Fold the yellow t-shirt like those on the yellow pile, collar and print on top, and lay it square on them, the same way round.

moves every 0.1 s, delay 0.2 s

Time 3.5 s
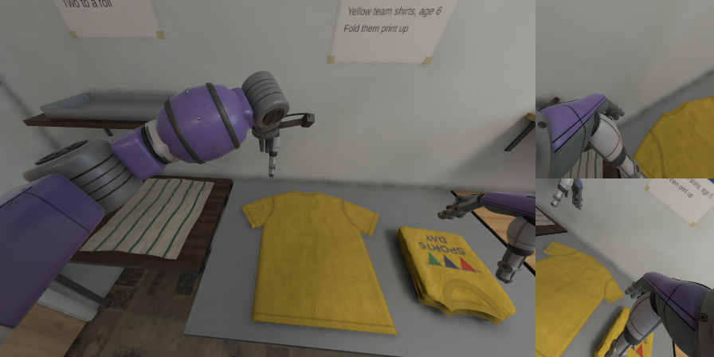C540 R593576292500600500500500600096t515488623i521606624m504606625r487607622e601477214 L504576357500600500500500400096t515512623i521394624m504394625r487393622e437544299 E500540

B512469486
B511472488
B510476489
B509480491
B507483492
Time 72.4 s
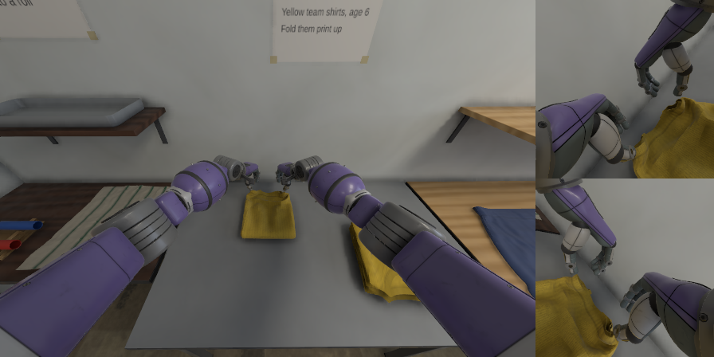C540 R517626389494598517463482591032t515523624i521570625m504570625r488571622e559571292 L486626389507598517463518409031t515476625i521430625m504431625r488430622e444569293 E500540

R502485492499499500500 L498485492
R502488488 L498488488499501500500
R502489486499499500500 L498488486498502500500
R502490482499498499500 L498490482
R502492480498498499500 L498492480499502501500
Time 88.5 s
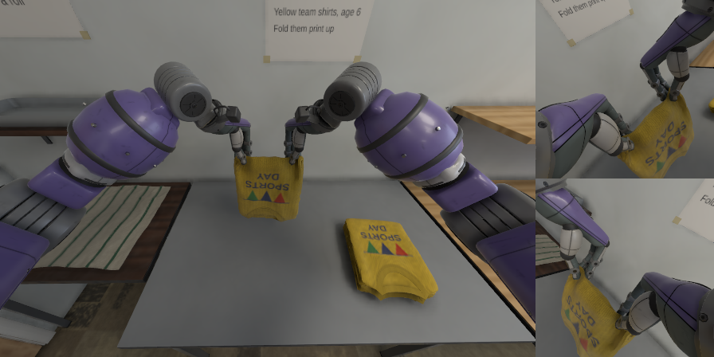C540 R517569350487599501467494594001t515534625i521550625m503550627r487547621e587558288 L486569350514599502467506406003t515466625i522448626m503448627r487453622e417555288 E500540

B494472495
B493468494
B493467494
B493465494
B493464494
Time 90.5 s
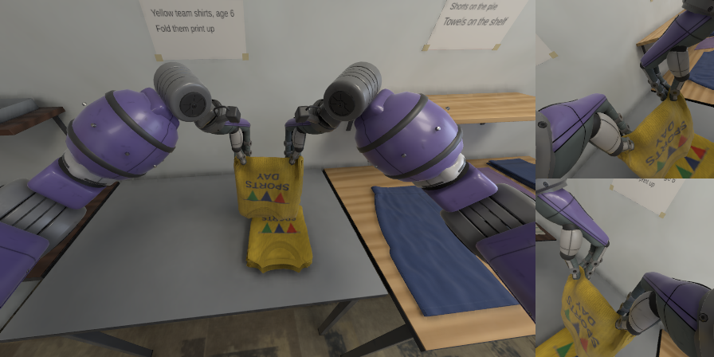C540 R517569350487599501467494594001t515534625i521550625m503550627r487547621e585558289 L486569350513599502467506406003t515466625i522448626m503448627r487453622e415555288 E500540

B498489498
B498493499
hold
hold
hold
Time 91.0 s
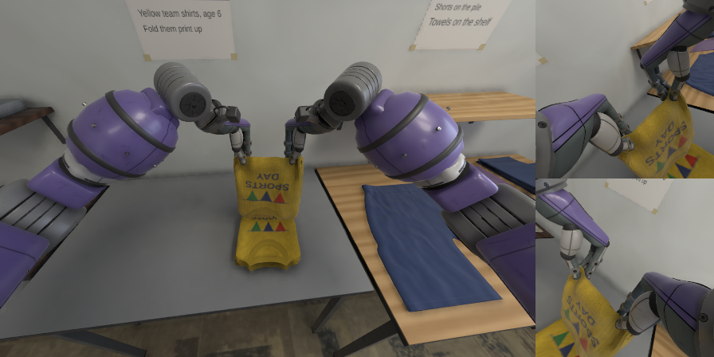C540 R517569350487599501467494594001t515534625i521550625m503550627r487547621e585558288 L486569350513599502467506406003t515466625i522448626m503448627r487453622e415555288 E500540

hold
hold
hold
hold
hold
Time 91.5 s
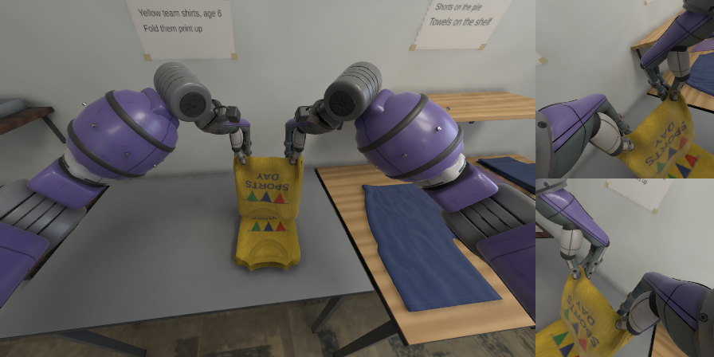C540 R517569350487599501467494594001t515534625i521550625m503550627r487547621e586558288 L486569350513599502467506406003t515466625i522448626m503448627r487453622e415555288 E500540

hold
hold
hold
hold
hold
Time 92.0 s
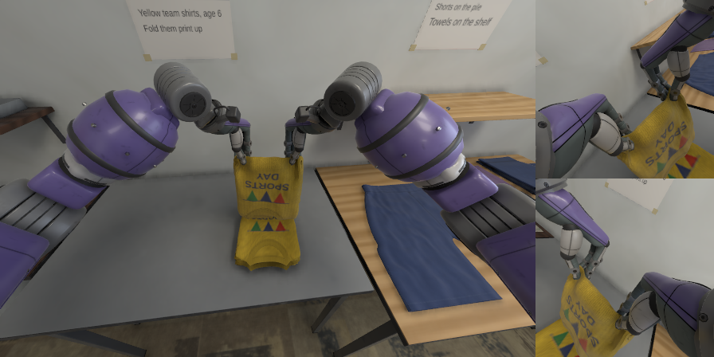C540 R517569350487599501467494594001t515534625i521550625m503550627r487547621e586558288 L486569350514599502467506406003t515466625i522448626m503448627r487453622e415555288 E500540

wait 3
R500500497 L500500497
R500500494 L500500494499500500500
R501500491499500500500 L499500491
R501500488 L499500488499500500500
R500500485499500500500 L500500485498500500500
R500500483498500500500 L500500483
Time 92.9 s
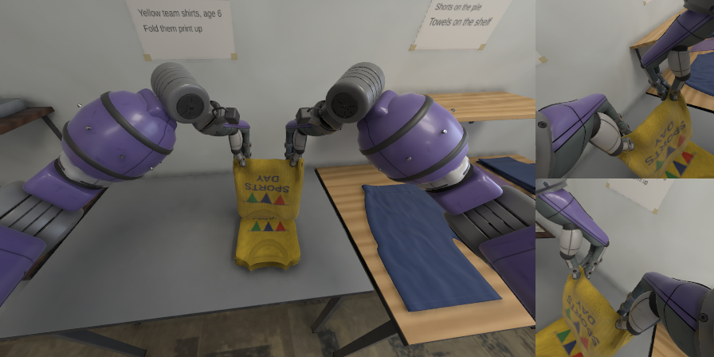C540 R517569346487599501467495594001t515534625i521550625m503550627r487547621e587559287 L486569346514599501467505406003t516466625i522448626m503448627r487453622e414556287 E500540

R500500482498500500500 L500500481498500500500
R500500481498500500500 L500501481
R500500480498500500500 L500500481498500500500
R500501480497500500500 L500500480497500501500
R500501481497500500500 L500501481497500500500
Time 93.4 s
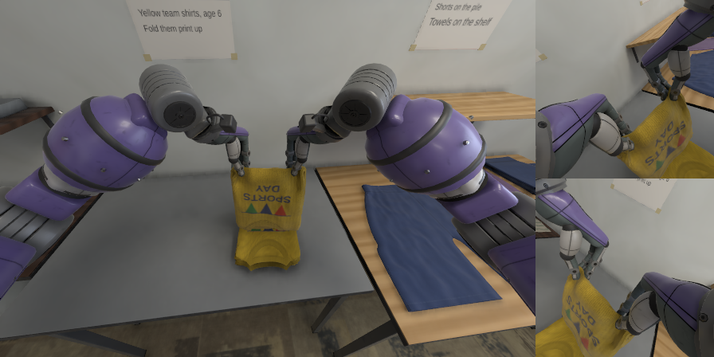C540 R517569336487599498467498594001t515534625i521550625m503550627r487547621e590560285 L486569336514599498467502406003t515466625i522448626m503448627r487453622e411557285 E500540

R500501481497500500500 L499501481497500500500
R500500481 L499500481
R500500482498500500500 L500500481497500500500
R500501482497500500500 L500501481497500500500
R500501481497500500500 L500501482497501500500
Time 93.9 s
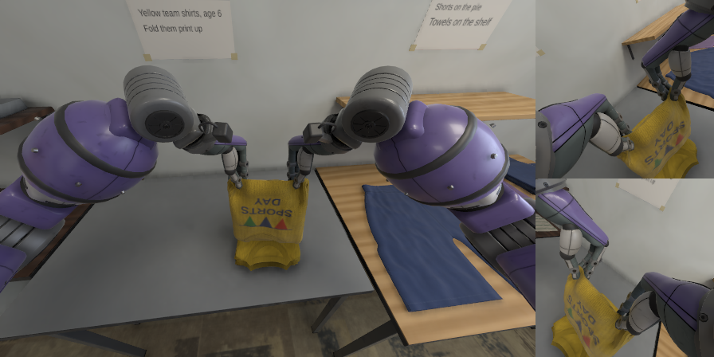C540 R517569325486599494467501594001t515534625i521550625m503550627r487547621e592561283 L486569325514599493467498406003t515466625i522448626m503448627r487453622e408557283 E500540

R500501481497500500500 L500501481497501500500
R500502481497500499500 L500502481497500500500
R500503480496499500500 L500503480496500500500
R500504481496500500500 L500503481496500500500e496498498
R500504481496500500500 L500504481496500501500
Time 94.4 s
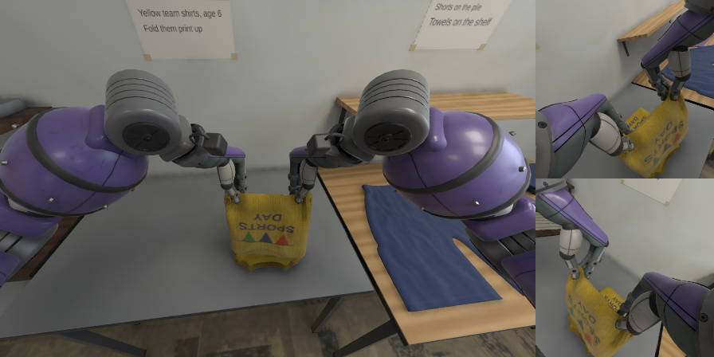C540 R517570315487598488467507594001t515534625i521550625m503550627r487547621e594562282 L486570314514598488467493406003t515466625i522448626m503448627r487453622e407558282 E500540

R500505481496500500500e505498497 L500505481496500501500
R501505483496500500500e508493496 L500506482496500500500
R501506484496500500500e509492496 L500506484496500500500
R500507484496500500500e507496496 L500507485496500500500
R500508486497500500500 L500508486497500500500
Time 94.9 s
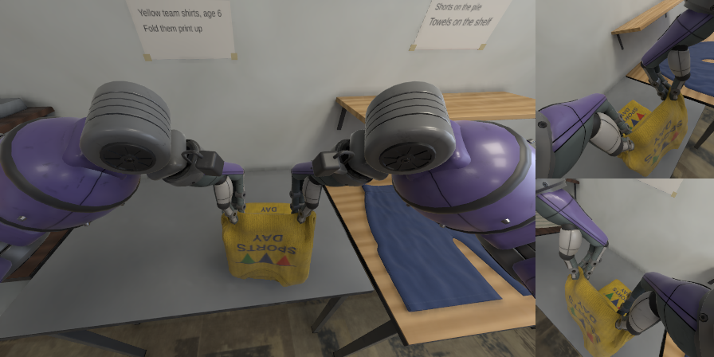C540 R517573305486597482467513593001t515534625i521550625m503549627r487547621e596561281 L486573305513597482467487406003t515466625i522448626m503449626r487453622e405558280 E500540

R500510488497499500500 L500510488497501500500
R500513490497500500500 L500513490496500500500
R500513492497500500500 L500513492497500500500
R500511494497500500500 L500511494498500500500
R500509496 L500509496
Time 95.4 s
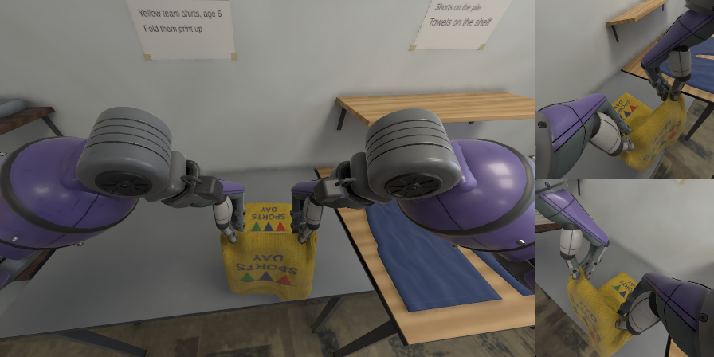C540 R517579298486596476467519592001t515534625i521550625m503549627r487547621e598563277 L486579298513596475467481408003t515466625i522448626m503449626r487453622e404562278 E500540

R500507498 L500507498499500500500
R500504501499500500500 L500503501
R500501503 L500501503499500500500
R500501506 L500501506
R500501508 L500501508
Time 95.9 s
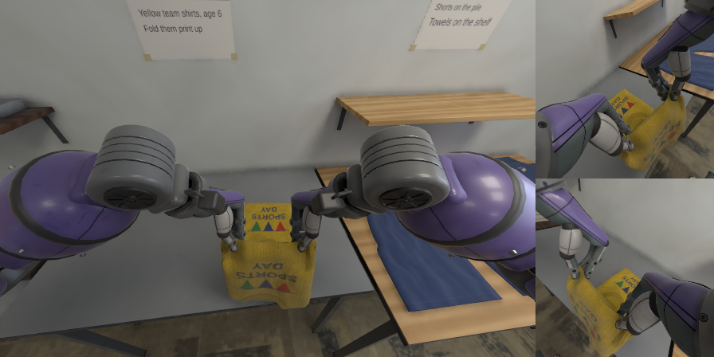C540 R517582297486595474467521592001t515534625i521549625m503549627r487547621e599564276 L486582297514595474467479408003t515466625i522448626m503449626r487453622e403563276 E500540

R500502510499500500500 L500502510
R500502511 L500502511499500500500
R500502513 L500502513
R500502514499500500500 L500502514499500500500
R500502514 L500503514499500500500
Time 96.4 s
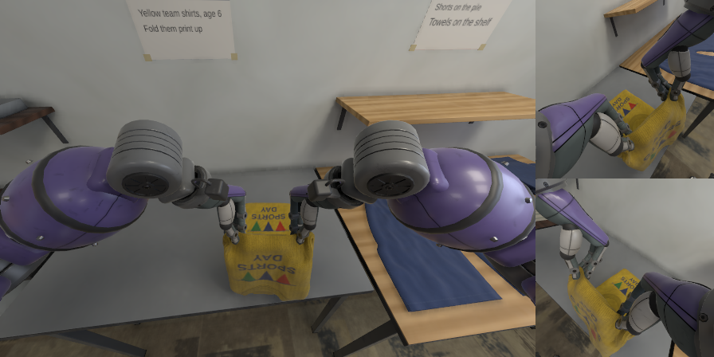C540 R517583303486595473467522592001t515534625i521549625m503549627r487547621e598565277 L486583303513595472467478408003t515466625i522448626m503449626r487453622e404564277 E500540

R500503514499500500500 L499503514499500500500
R500503514 L499503514499500500500
R500503514499500500500 L500503514499500500500
R500503514 L501503514499500500500
R500503515499500500500 L500503514499500500500
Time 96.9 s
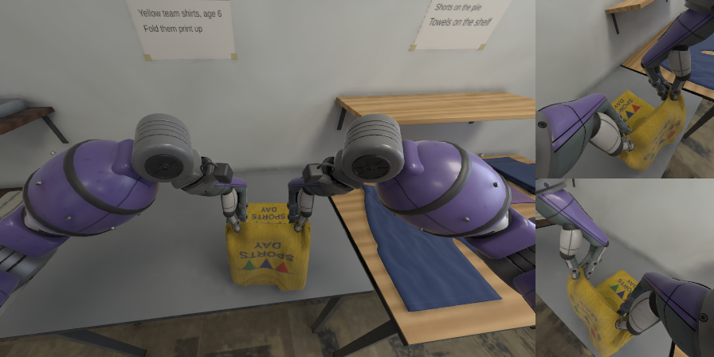C540 R517585310486595470467524591001t515534625i521549625m503549627r487547621e596565278 L486585310513594470467476409003t515466625i522448626m503449626r487453622e406564278 E500540

R501503514 L499503514499500500500
R500504514499500500500 L500504514499500500500
R500504514499500500500 L500504514499500500500
R500504514499500500500 L500504514499500500500
R500504514499500500500 L500505514499500500500
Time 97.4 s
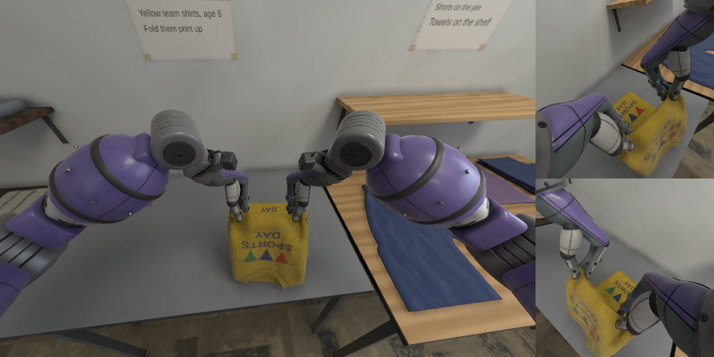C540 R517587318487594468466526591001t515534625i521549625m503549627r487547621e594565280 L486587318513594468467474409003t515466625i522448626m503449626r487453622e409564280 E500540

R500504513499500500500 L500505513499500500500
R500505513499500500500 L500505513499500500500
R500506513499500500500 L499505513499500500500
R500506513498500500500 L499506513499500500500
R500506512 L500506512499500500500
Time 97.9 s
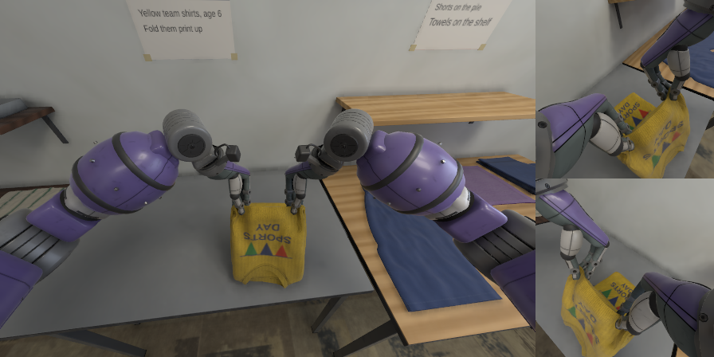C540 R517589325487593466466528590001t515534625i521549625m503549627r487547621e591565282 L486589325513593466467472410003t515466625i522448626m503448627r487453622e411565282 E500540

R500507512499500500500 L501507513498500500500
R501507512499501500500 L500507512
R500508513 L500508512499500500500
R500508512499500500500 L500508512499500500500
R500508512498500500500 L500508512498500500500
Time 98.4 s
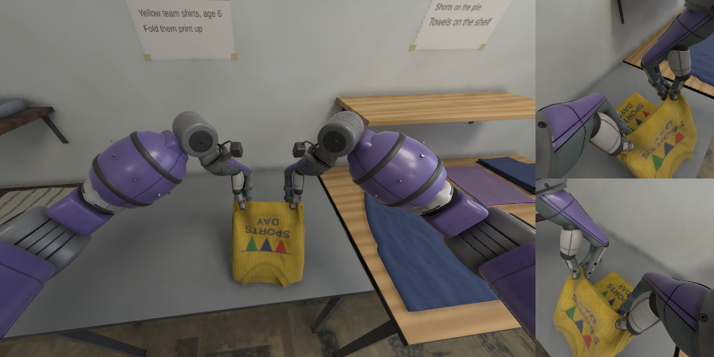C540 R517593332486592463467530589001t515534625i521549625m503549627r487547621e588566284 L486593332513592463467469411003t515466625i522448626m503449626r487453622e414565284 E500540

R500508512498500500500 L500508512
R500508511 L500508511499500500500
R500507510499500499500 L499507510499500500500
R500506508 L500506508499500500500
R500505507499500500500 L500505506
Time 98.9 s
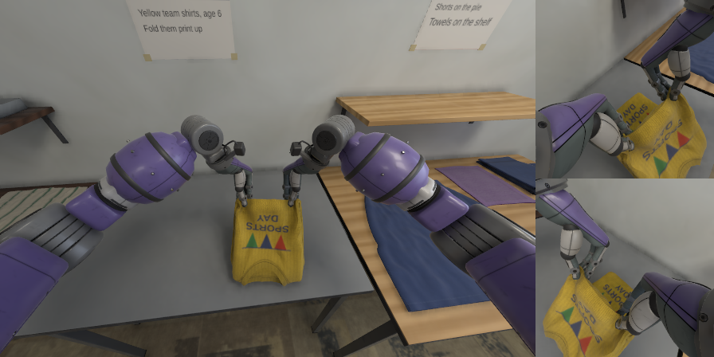C540 R517598338487591460467534588001t515534625i521549625m503549627r487547621e584566286 L486598338513591460467466412003t515466625i522448626m503449626r487453622e419566286 E500540

R501504505 L500504505
R500502504 L500503504
L500501502499500500500
hold
L500500500
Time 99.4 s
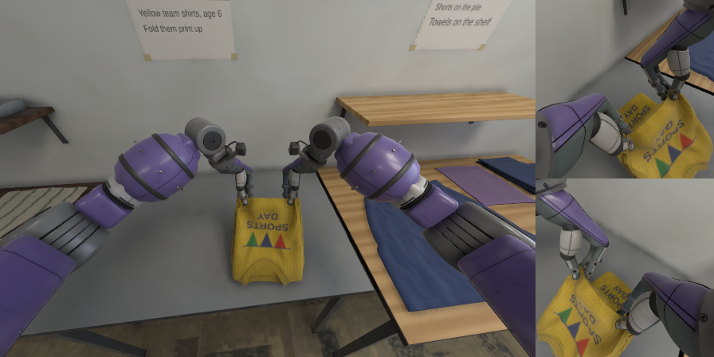C540 R517600341487590459467535588001t515534625i521549625m503549627r487547621e582566287 L486600341513590460467466412003t515466625i522448626m503448627r487453622e420566287 E500540

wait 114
R500502501 L500501501
R500503503499500500500 L500502503
R500504505 L500504505
R500505507 L500506506499500500500
R500507508499500500500 L500507508
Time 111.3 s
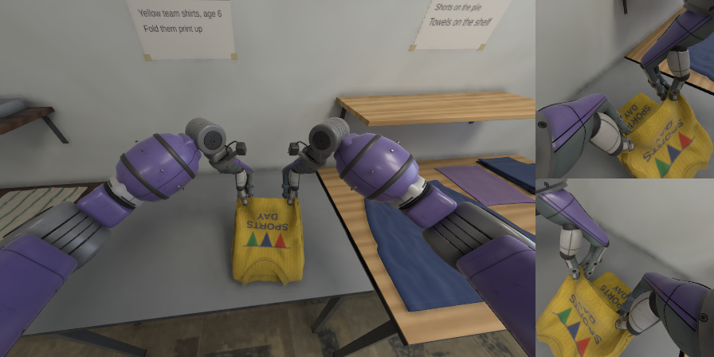C540 R516600342487590459467535587001t515534625i521549625m503549627r487547621e581566287 L486600342513590459467465412003t515466625i522448626m503449626r487453622e421566287 E500540

R501508508 L499508509499500500500
R500509509499500500500 L500508509
R500509510499500500500 L500509509499500500500
R500508510 L500509510
R500508509499500500500 L500509509499500500500
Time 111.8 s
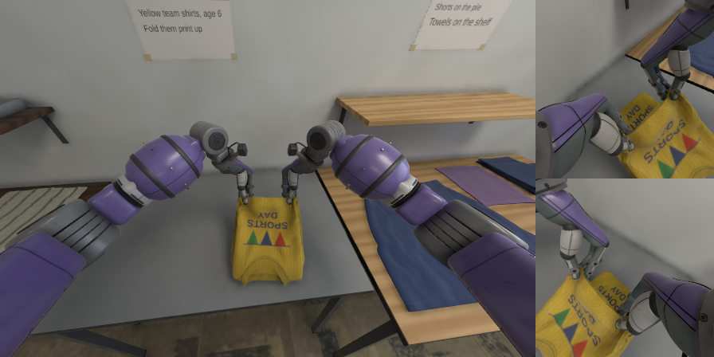C540 R516605346487589457466537587001t515534625i521549625m503549627r487547621e577567289 L486605346514589457466463413003t515466625i522448626m503449626r487453622e425566289 E500540

R500509509 L500509509
R500509509499500500500 L499509509499500500500
R500509509 L500509509
R501509508 L500509508499499501500
R500510508499500500500 L500509508
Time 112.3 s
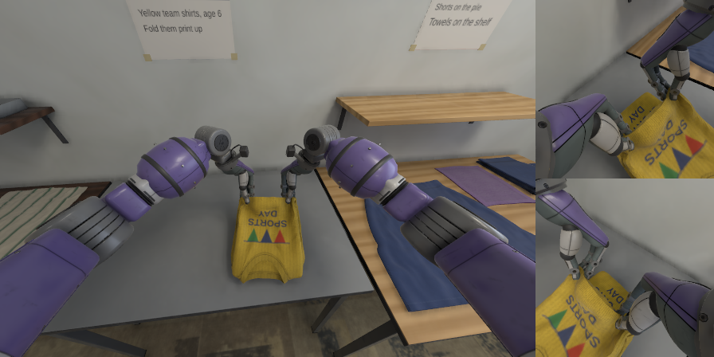C540 R516609351487588455466538586001t515534625i521549625m503549627r487547621e573567290 L486609351514588455466462414003t515466625i522448626m503449626r487453622e429566290 E500540

R500510508 L500509508499500500500
R500509509 L500510508
R500510508499500499500 L500510508
R500510508 L500510508499500500500
R500510507 L500511508
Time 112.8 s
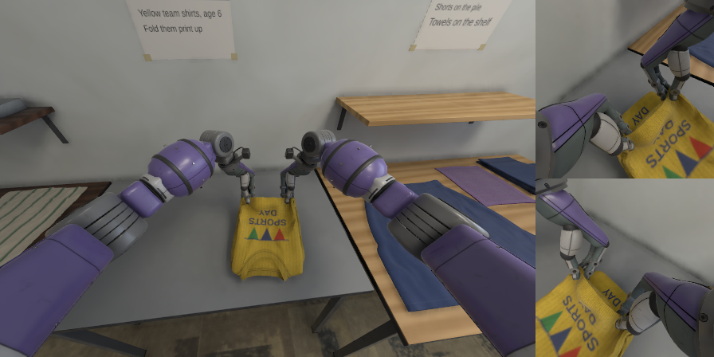C540 R517615356487588454466540585001t515534625i521549625m503549627r487547621e567566293 L486615355514587453467460415003t515466625i522448626m503449626r487453622e435566292 E500540

R500510507500500500500 L500511508
R500511507 L500510507500500500500
R500510508499500500500 L500510507
R500510507 L500510507499500500500
R500509506 L500509506
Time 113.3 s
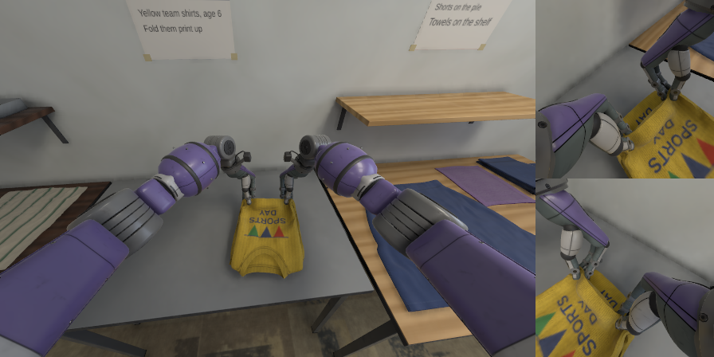C540 R517621360487587452466541585001t515534625i521549625m503549627r487547621e560565294 L486621360514587452467459415003t515466625i522448626m503449626r487453622e442565294 E500540

R501508505 L500508504
R500505504 L499506503
R499504503 L499504503
hold
hold
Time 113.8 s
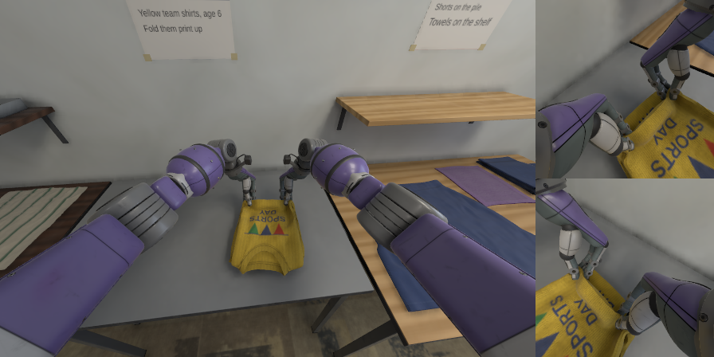C540 R517625362487587452466542584001t515534625i521549625m503549627r487547621e554563296 L486625362514586451467458416003t515466625i522448626m503449626r487453622e448563296 E500540

R501500500 L500500500
hold
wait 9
R500500500499500500500
hold
hold
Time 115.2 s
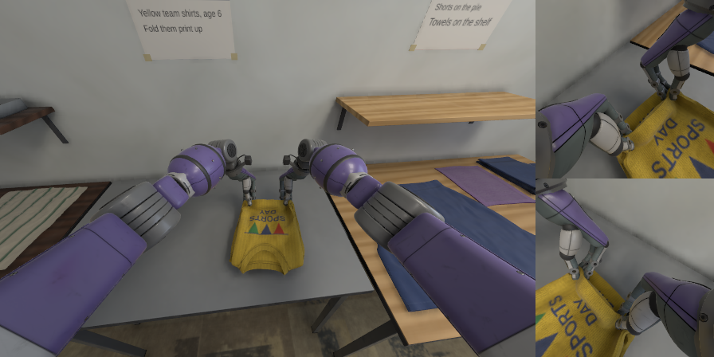C540 R517625363487587452467542584001t515534625i521549625m503549627r487547621e554563296 L486625362514586452467458416003t515466625i522448626m503448627r487453622e448563296 E500540

hold
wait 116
R500500501501500500500 L500500501
R500500502 L500500502501500500500
R501500503502500500500 L500500503502500500500
R500500504503500500500 L500500504503500500500
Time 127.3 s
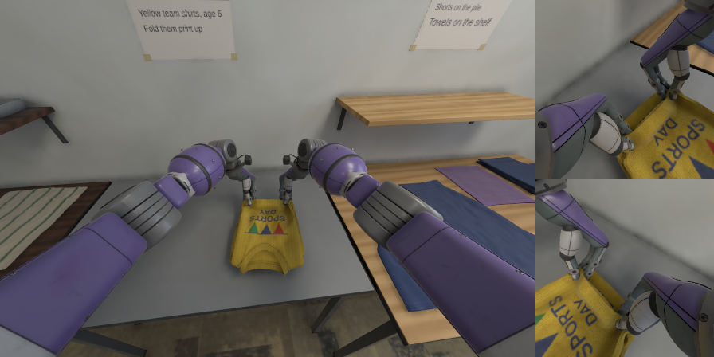C540 R517625363487587452467542584001t515534625i521549625m503549627r487547621e553563296 L486625363514587452467459415003t515466625i522448626m503448627r487453622e448563296 E500540

R500501505503500500500 L500500505503500500500
R501500505503500500500 L500501505503500500500
R501500504503500500500 L500501504503500500500
R501502504503500500500 L500501504503500500500
R500502504503500500500 L500502504503500500500
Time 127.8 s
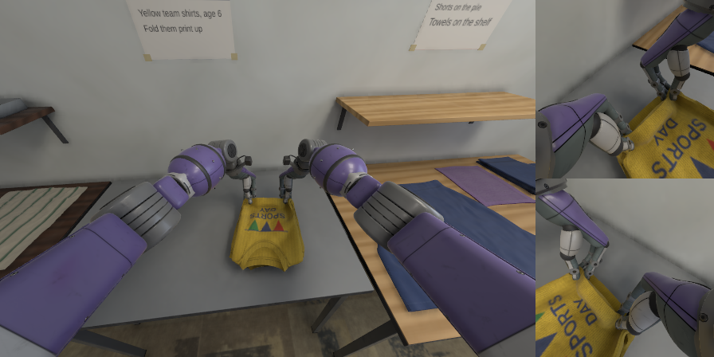C540 R517626365487589457466537587001t515534625i521549625m503549627r487547621e554564296 L486626365514589457467463413003t515466625i522448626m503448627r487453622e448564295 E500540

R500502503503500500500 L500502503503500500500
R500502503503500500500 L500503503503500500500
R500503503503500500500 L500503503503500500500
R500504502503500500500 L500503502503500500500
R500504502503500500500 L500504501503500500500
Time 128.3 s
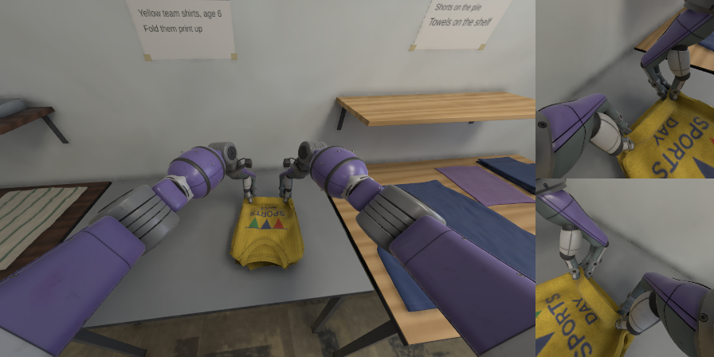C540 R517627367487592462466532589001t515534625i521550625m503549627r487547621e555565295 L486627367514591462467468411003t515466625i522448626m503448627r487453622e447565295 E500540

R500503501503500500500 L500503501502500500500
R501502501 L500502501502500500500
L500501501
hold
hold
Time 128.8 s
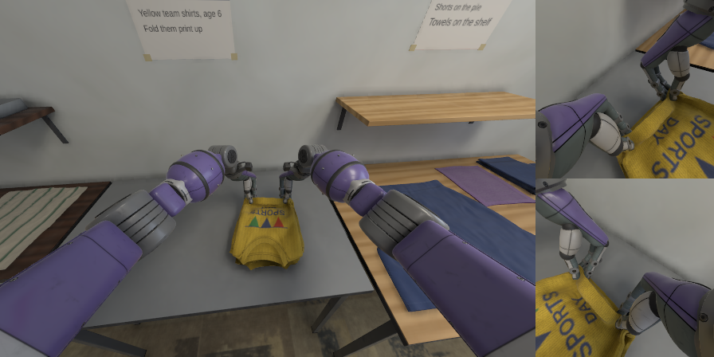C540 R517628368487593465466529590001t515534625i521550625m503549627r487547621e557567294 L486628368514593466467472410003t515466625i522448626m503448627r487453622e445567294 E500540

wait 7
Lt505457478
Rt504534484i498483492m502493495r499505501 Lt504465484i497519492m501507495r499495501
Rt501508496i500507501m500515501r499518503 Lt501492496i499495500m500487500r499479502
Rt500481500i500526501m500532501r498534501 Lt499520500i499476501m501473500r498469502
Rt499471500i499531500m501532499r499532499 Lt499529500i500470500m501469499r500472500
Rt499468500i499526498r501521498 Lt499531499i498472497m501478498r502485498
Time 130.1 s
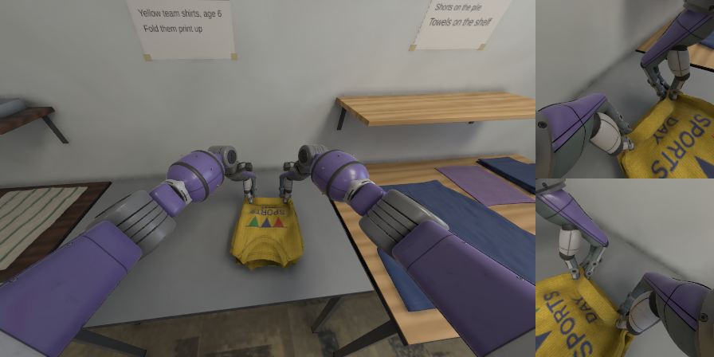C540 R517628368487593465466529590004t516537624i521555627m503557627r486558624e557567294 L486628368514593466467472410006t516464624i522445627m503441627r486441623e445567294 E500540

Rt500485499i500516498m501510498r502509498 Lt500514499i499484497r502490498
Rt500496499i500506499m500503499 Lt500503499r501493499
Rt500501500 Li500499500
R500500501501500500500 L500500501
R500500501502500500500 L500500501501500500500
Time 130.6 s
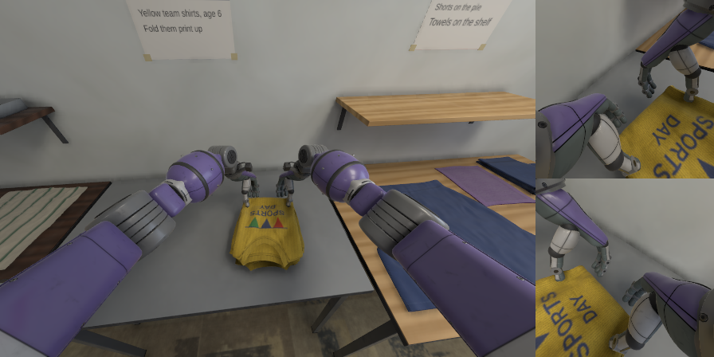C540 R517628368487593466466529590064t515507624i521586625m504586625r487586621e557567294 L486628368514593466467472410064t515493624i521414625m504414625r488415622e445567294 E500540

R500500502502500500500 L501500502502500500500
R500500503502500500500 L500500503503500501500
R499500503502500500500 L500500503503500500500
R499500503502500500500 L500500503502500500500
R500500503503500500500 L500500503502500500500
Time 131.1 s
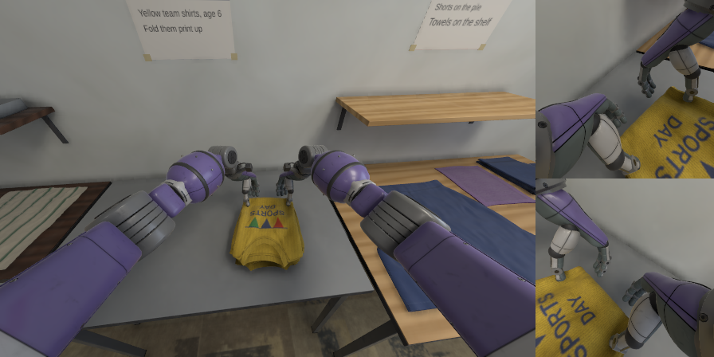C540 R517628369487594468466526591063t515508624i521586625m504586625r488586621e558567294 L486628369513594468467474409063t515492624i521415625m504414625r487414622e445567294 E500540

R500500503 L500499503503500500500
R500500502502500500500 L500500502
R499498502503500500500 L500499502502500500500
R501498502 L501498503503500500500
R501497503502500500500 L500497503
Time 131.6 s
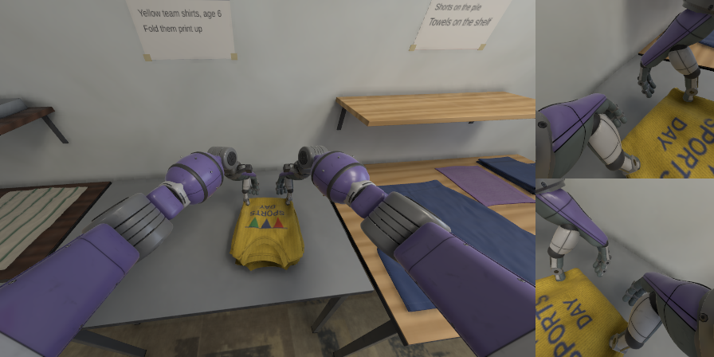C540 R517628371487595473467522592063t515508624i521586625m504586625r488586621e559568293 L486628371514595472467478408063t515492624i521415625m504414625r487414622e444568293 E500540

R500495504503500500500 L500495503502500500500
R500493504 L500492504502500500500e495495502
R500489503502500500500 L499489504502500500500
R500485503502500500500 L499485504503500500500
R500482502503500500500 L500482502503500500500
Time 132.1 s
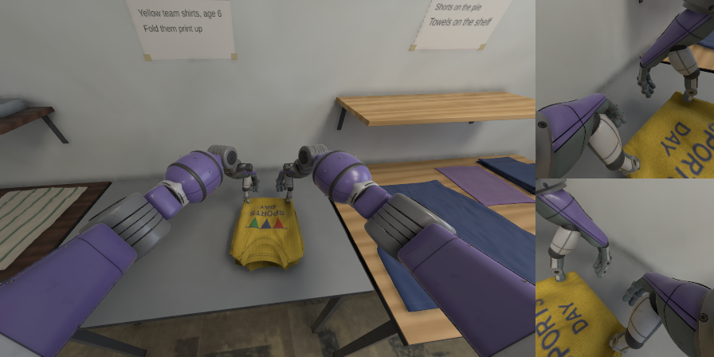C540 R517625373487596477467518593063t515508624i521586625m504586625r488586621e560567293 L486625373513596477467482407063t515492624i521415625m504414625r487414622e442566294 E500540

R500479500504500501500 L500479500504500500500
R503479496504499500500 L498479496504501500500
R506480492503498498500e520496496 L495480492503502501500
R507481491503498498500e521495496 L493481491503502502500
R508481490503498498500 L492482490503503502500
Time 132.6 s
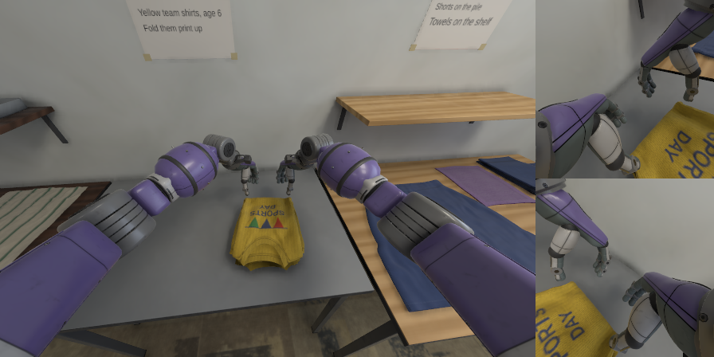C540 R518615373488598483466512593063t515508624i521586625m504586625r488586621e568566292 L485615373513598483466488407063t515492624i521415625m504414625r487414622e434565292 E500540

R508483489502497498500 L491483489502503502500
R508483490502497498500 L491483490502502502500
R509485490503498498500 L491484490503502502500
R510485489503498499500 L491485489503503502500
R509487488502498499500 L491486488502503502500
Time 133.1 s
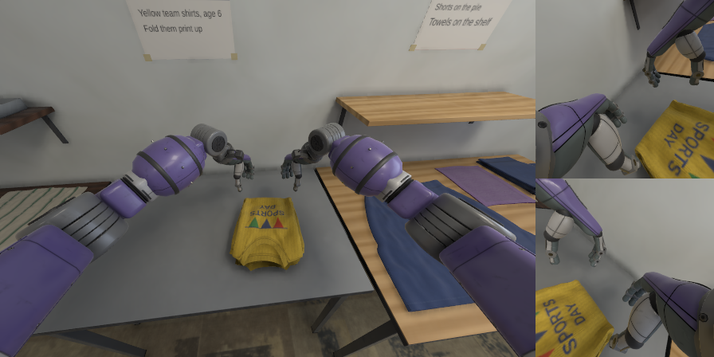C540 R522606368492599488462508592063t515508624i521586625m504586625r488586621e576565290 L481606368509599488463492407063t515492624i521415625m504414625r487414622e426564290 E500540

R509488488502498498500 L490487488501502501500
R510489487501498498500 L490489488501502501500
R511490487501498499500 L489491487502502501500
R511491487502498499500 L489492486502502501500
R510492486502498499500 L488492486501502501500
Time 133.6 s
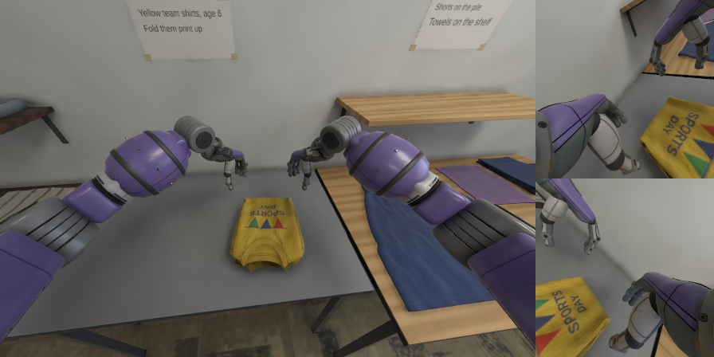C540 R528598361496600493459505591063t515508624i521586625m504586625r488586621e587564285 L475598361505600493459495409063t515492624i521415625m504414625r487414622e415563285 E500540

R510493486501498499500 L488493486501502501500
R511494486501498499500 L488494486501502501500
R512495485501498499500 L488495485501502501500e483495489
R513496485501498499500 L487495485501502501500
R513496485501498499500 L486496484501501501500
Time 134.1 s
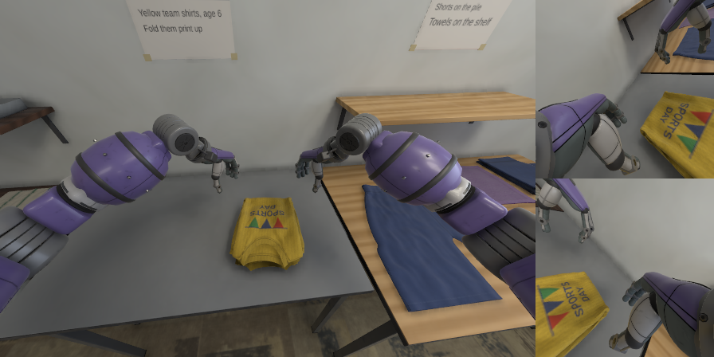C540 R534594353498600496456502590063t515508624i521586625m504586625r488586621e596563279 L468594353503600496456497410063t515492624i521415625m504414625r487414622e406562279 E500540

R512497485 L487497485501501501500
R512498484501498500500 L487498485501502500500
R512498484501498500500 L486498484501502500500
R512498484 L486498484
R512498484500498499500 L487498485500501501500
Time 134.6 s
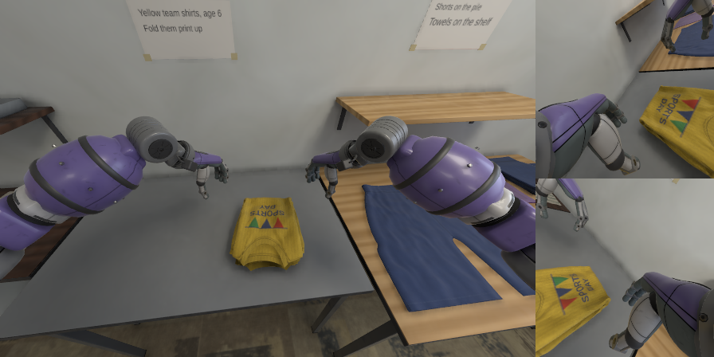C540 R540592346499600498453501588063t515508624i521586625m504586625r488586621e603563273 L462592345501600498453499412063t515492624i521415625m504414625r487414622e398560273 E500540

R513499484501498499500 L486499484501502501500
R513499485 L486499484
R509499489500499500500 L490499489500501500500
L496500495
R500500500
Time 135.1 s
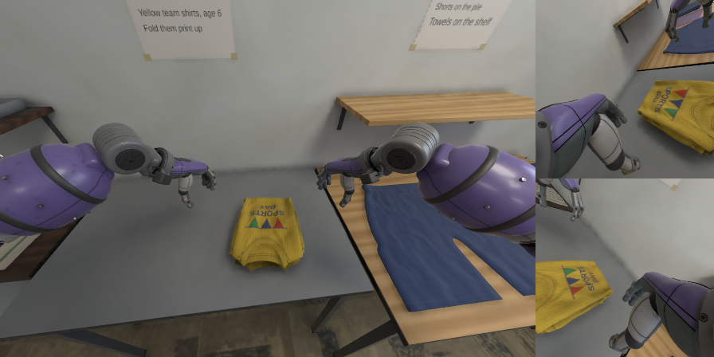C540 R547591337500600500451500587063t515508624i521586625m504586625r488586621e611561264 L454591337500600500451500413063t515492624i521415625m504414625r487414622e390558264 E500540

hold
hold
hold
hold
hold
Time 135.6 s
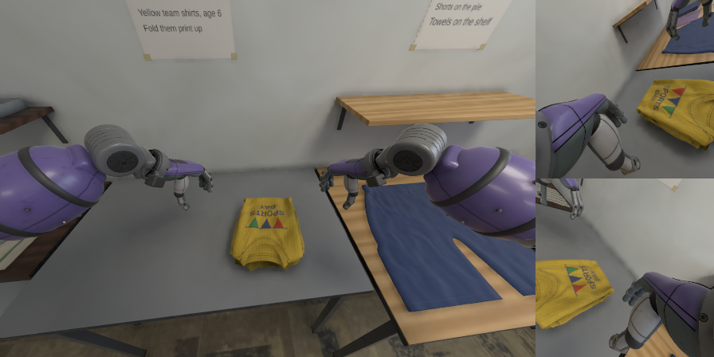C540 R548591336500600500450500587063t515508624i521586625m504586625r488586621e612560263 L453591335500600500450500413063t515492624i521415625m504414625r487414622e389557262 E500540

hold
hold
hold
hold
hold
